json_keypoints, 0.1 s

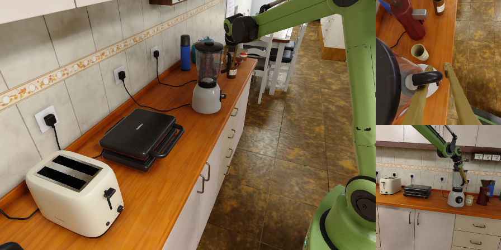R 763 -523 269, 25 -42 -87, -86 -51 0, 24. Camera 219 593 728, 48 -66 -57, -81 -59 0
{"arm": {"points": [732.5, -472.8, 373.2, 781.7, -512.3, 268.9, 743.9, -534.6, 268.7]}}

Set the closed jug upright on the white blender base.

{"arm": {"points": [732.3, -471.8, 373.4, 786.3, -508.3, 268.9, 738.3, -536.6, 268.8]}}
